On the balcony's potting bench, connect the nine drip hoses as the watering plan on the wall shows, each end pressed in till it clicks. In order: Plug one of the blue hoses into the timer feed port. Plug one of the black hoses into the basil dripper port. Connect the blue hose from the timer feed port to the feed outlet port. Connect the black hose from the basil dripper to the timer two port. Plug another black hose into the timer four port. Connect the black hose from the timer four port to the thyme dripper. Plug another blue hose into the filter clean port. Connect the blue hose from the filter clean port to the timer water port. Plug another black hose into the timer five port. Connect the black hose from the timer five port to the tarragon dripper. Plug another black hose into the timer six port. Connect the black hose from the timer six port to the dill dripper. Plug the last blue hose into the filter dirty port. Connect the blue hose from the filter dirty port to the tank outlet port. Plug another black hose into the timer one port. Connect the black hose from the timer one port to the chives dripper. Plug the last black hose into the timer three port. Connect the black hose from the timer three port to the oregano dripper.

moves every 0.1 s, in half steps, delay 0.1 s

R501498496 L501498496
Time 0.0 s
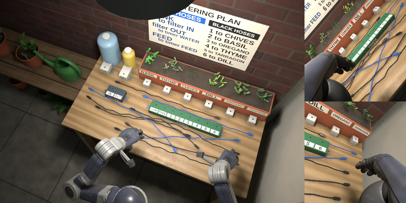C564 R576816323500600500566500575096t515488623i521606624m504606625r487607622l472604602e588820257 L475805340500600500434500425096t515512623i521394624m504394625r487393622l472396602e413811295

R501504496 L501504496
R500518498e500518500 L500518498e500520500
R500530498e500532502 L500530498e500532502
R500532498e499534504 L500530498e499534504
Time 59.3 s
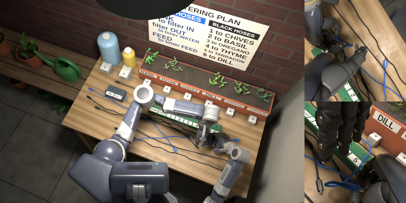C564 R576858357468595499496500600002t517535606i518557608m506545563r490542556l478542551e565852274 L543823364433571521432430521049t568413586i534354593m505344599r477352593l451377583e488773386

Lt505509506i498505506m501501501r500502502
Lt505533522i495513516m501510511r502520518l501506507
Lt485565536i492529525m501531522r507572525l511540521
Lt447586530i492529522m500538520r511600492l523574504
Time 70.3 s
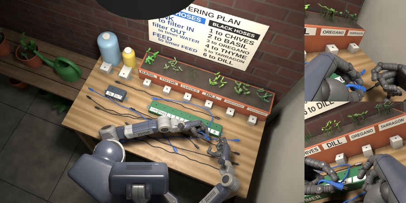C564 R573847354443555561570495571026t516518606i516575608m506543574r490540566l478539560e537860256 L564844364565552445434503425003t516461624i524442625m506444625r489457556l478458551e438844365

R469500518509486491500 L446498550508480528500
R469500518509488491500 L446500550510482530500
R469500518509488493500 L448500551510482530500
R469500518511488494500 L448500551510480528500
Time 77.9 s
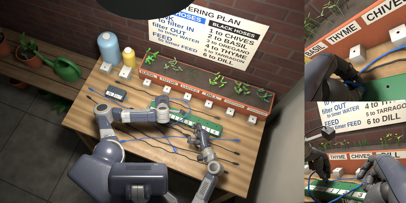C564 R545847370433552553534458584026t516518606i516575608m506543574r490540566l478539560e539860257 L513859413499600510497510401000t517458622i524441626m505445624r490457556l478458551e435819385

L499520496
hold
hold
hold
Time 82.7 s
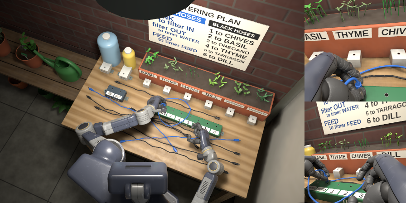C564 R545846371432553552535461585016t517526606i517571608m506543574r490540566l478539560e539860258 L512857413548587509502509400000t520460623i524440626m506450622r490457556l478458551e412831364

R498484502485498508500 L512466476496506487500t497494498i498507498m500498502e490494497
R497486504485500508500t500499500 L518466464495510479500e486498488
R497490504485500508500t501503500 L521466455494512475500t497495498i498506498
R498492502484500510500t500502499i500497499m500500499 L523468453494512475500t497496499i499506498m500498501r500500501l501500501
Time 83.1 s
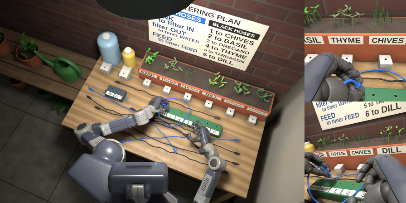C564 R544843372429554544537475590014t517526606i518566608m506543574r490540566l478539560e545859263 L516849405560580502497505400001t519460624i524439626m506449623r489457556l478458551e410831361

R498494502484500510500t501502500i500499500m500501500 L525472453493514477500t497497499m500497501r500500502
R497498504484500510500t500502499i500498499m500500499l501500499 L525478453493514477500t497498500i499505499r500501503l501501502
R497498504484500510500t500501500i500501500m500500501l501500500 L525484455494512475500t497498499l501501502
R499500504485500508500 L525488455492512474500r500501502l500501502e490512470
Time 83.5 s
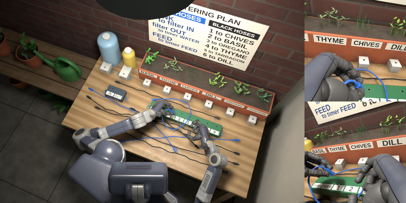C564 R544842373424554537538489592011t517528606i518565607m506543574r490540566l479539559e548858267 L523844395574567492488502401002t517461624i524439626m506448623r490458558l479459553e409835355

R499498504485500508500 L523490453492514474500r500500502e490508474
R497498504484500510500 L523492453494514475500m501498501l500500502e492510472
R497500504487500508500 L525494455494512475500e496512473
R498500502489500506500 L525494455494512475500t500497499
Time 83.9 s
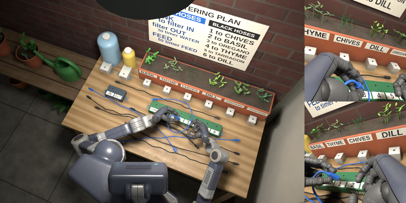C564 R543842374421553532538501592012t517528606i518566607m506543575r490540566l479539560e551857270 L528842386583553482479500402003t516461624i524439626m506448623r490458560l478460555e407837350

R498500500491500507500 L522494459493512479500t500496499i499506498m500499501l501500500
R500498500491500505500 L520494465495510483500
R500498500 L514498476496506487500l501500499
hold
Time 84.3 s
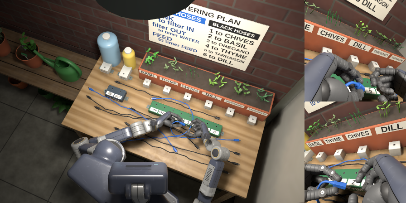C564 R543842375419552528538510592012t517528606i518566607m506543575r490540566l479539560e553856273 L533840378589538473471500404003t515461624i525440626m506448624r490458560l479460555e407839345

Lt500496499
L498498498t500497499i499504499m500498501
Lt500498499r500501501l500500501
Lt500498500l500501502
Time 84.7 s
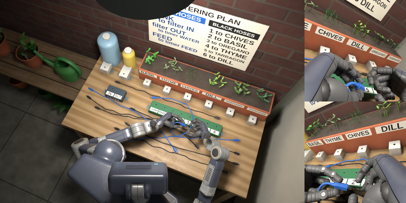C564 R543842375419552528538510592012t517528606i518566607m506543575r490540566l479539560e553856273 L533840378589537473471499404003t515461624i525439626m506448624r490458560l479460554e407839345

Lr500501502
hold
hold
hold
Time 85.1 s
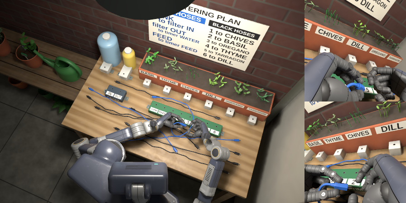C564 R543842375419552528538509592012t517528606i518566607m506543575r490540566l479539560e553856273 L533840378589537473471499404004t515462625i524440626m506447624r490460562l478461556e407839345

Lr500500501l501500501
hold
hold
R498498500501498496500
R496498501502496490500 Lr500500501
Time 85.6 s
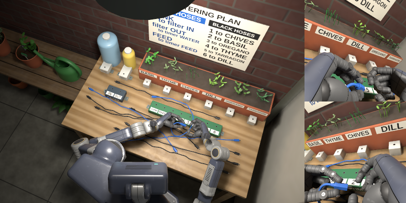C564 R543842375420552528538509592012t517528606i518566607m506543575r490540566l479539560e554856273 L533840378589537473471499404004t515462625i524440626m506447624r490459563l479461557e407839345

R493498503502496484500e515494506
R493498503503496482500
R496498501502494484500
R493498503500494484500
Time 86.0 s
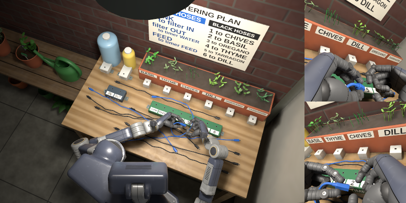C564 R542842376424560527536504593012t517528606i518566607m506543575r490540566l479539560e556855274 L533840378589537473471499404004t515462625i524440626m506447624r490459564l479461557e407839345

R491498503501496482500 Ll500500501
R493498503503496482500
R491498503502494484500 Lt500498499
R490500502502494484500
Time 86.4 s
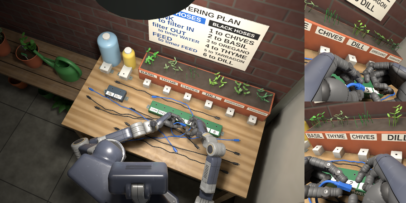C564 R541843377432569524533499595012t517528606i518566607m506543575r490540566l479539560e557854276 L533840378589537473471499404004t515462625i524440626m506447624r490459564l479461558e407839345

R487506504502498488500
R483510505
R486510502
R492504499
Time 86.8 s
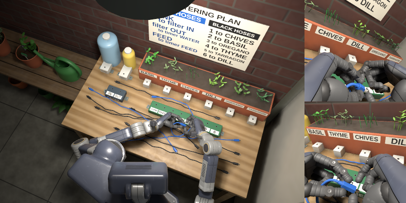C564 R538844378437574524530495595012t517528606i518566607m506543575r490540566l479539560e557854277 L533840378589537473471499404004t515462624i524440626m506447624r490459564l479461558e407839345

hold
hold
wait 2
Rt500505500i500496500
hold
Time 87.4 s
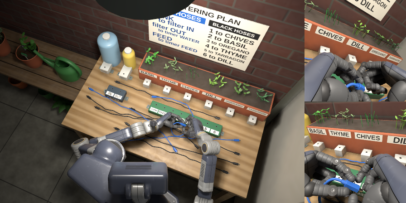C564 R537845378437574524530495595012t517528606i518566607m506543575r490540566l479539560e557854277 L533840378589537473471499404004t515462624i524440626m506447624r490459564l479461558e407839345

Ri500496500
Ri500495500
hold
Rt500502500i500495500
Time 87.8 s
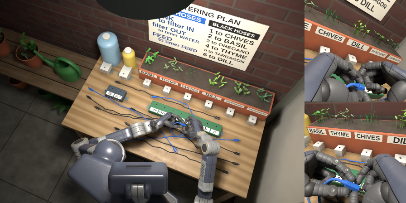C564 R537845378437574524530495595004t517533606i518560608m506543575r490540566l479539560e557854277 L533840378589537473471499404004t515462624i524440626m506447624r490459564l479461558e407839345

Rt500499500i500499500m500500499
Rt501501499i501498499m500500498r500500499l500500499
Rt501504498i501496497m500500497r500500497l500500497
Rm500500497l501500497
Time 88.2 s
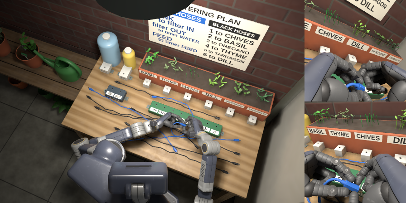C564 R537845378437574524530495595004t518533606i519559608m506543573r490540565l479539559e557854277 L533840378589537473471499404004t515462624i524440626m506447624r490459564l479461558e407839345

Rt500505498i500495498m500500497r500500497
Rm500500497r500500497l501501497
Rm500500497
Ri501495498m500500497r500500497l500500498
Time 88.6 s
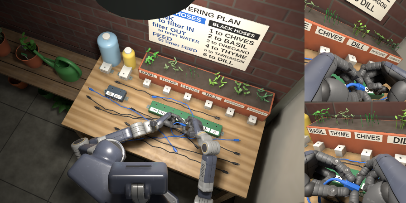C564 R537845378437574524530495595002t518534606i518558607m507544568r490540561l479540555e557854277 L533840378589537473471499404004t514462624i524440626m506447624r490459564l479461558e407839345

Rt501505498m500500497r500501497l500500498
Ri501494498m500500497l500500498
Rt500506497i501493497m500500497r500501498l500501498 Lt501502500i499500499m500495501r500500501
Rt500507497m500500497r500501498 Lt501508500i499495499m500489501l500500501
Rm500501498l500501499 Lt501512500i500492500m500486501r500500502
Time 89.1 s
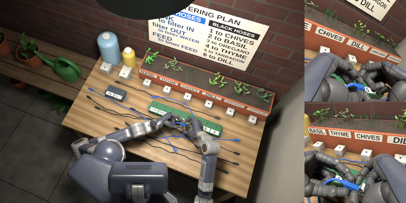C564 R537845378437574524530495595001t517534606i518557608m507544565r490541558l479540552e557854277 L533840378589537473471499404007t514464624i524440626m506444624r490459565l479461558e407839345

Rt501507497r500501499l500501499 Li500492500m500489501
Rm500501499r499501499
Lm500498500
hold
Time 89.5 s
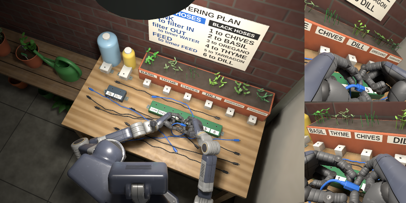C564 R537845378437574524530495595002t517534606i518557608m507545563r490542556l478541551e557854277 L533840378589537473471499404028t515474624i524431625m506431626r490460566l478461559e407839345

hold
Li500501500
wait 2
L496494497
L486476502
L474460508504500501500
L470454510511502506500
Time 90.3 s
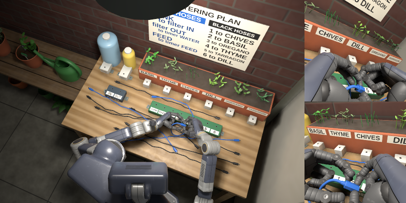C564 R537845378437574524530495595002t517534606i518557608m507545563r490542556l478541551e557854277 L532838378589538473471499404028t515475624i524432625m506431625r490459566l478461559e405837346

L474458512521502511500
L482470511528502514500
R502500498 L488480510530502515500
R504500503496504497500 L490484511532504515500
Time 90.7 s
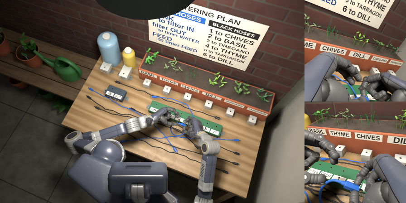C564 R537845378437574524530495595002t517534606i518557608m507545563r490542556l478541551e557854277 L526830381585548478469510405028t515475624i524432625m506431625r490459566l478461559e401829351

R507498505490508497500 L490484511532504517500
R507498507488508496500 L488484510532502517500e494470525
R505498507488508496500 L489484508532502517500
R505498507488510496500 L491484509532502517500
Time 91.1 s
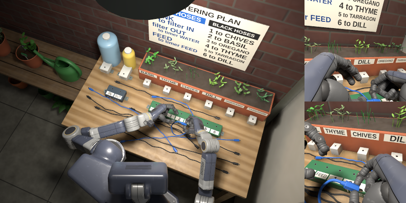C564 R539845380440577522534500594002t517534606i518557608m507545563r490542556l478541551e558853280 L524827385577563489464529411028t515475624i524432625m506431625r490459566l478461559e399823357

R507498507490510497500 L491484509532502515500
R507500505490508497500 L491486509532502515500
R507498507488508496500 L489486508532504517500
R507498507488510498500 L489486508532504517500
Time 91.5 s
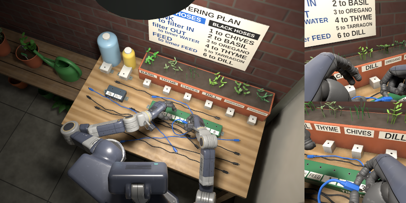C564 R540845382444580519541507591002t517534606i518557608m507545563r490542556l478541551e561849286 L521824388567574506457546422028t515475624i524432625m506431625r490459566l478461559e398816361

R507498507490510497500 L491486509532502517500
R507500507490510497500 L491486509532502517500e500472516
R507498505488508496500 L493488507532502515500e500476514
R507498505488508496500 L504496501530502515500e513496518
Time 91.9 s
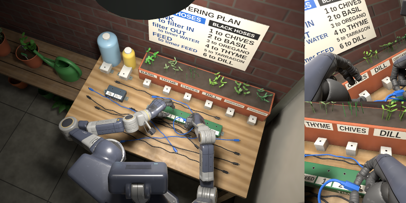C564 R542845384447583516548514586002t517534606i518557608m507545563r490542556l478541551e562846291 L518821392557579524449557436028t515475624i524432625m506431625r490459566l478461559e397810364

R505498505490508497500 L519508493526502514500
R504498503 L537524483517502509500
L550536475
L553538472502500502500
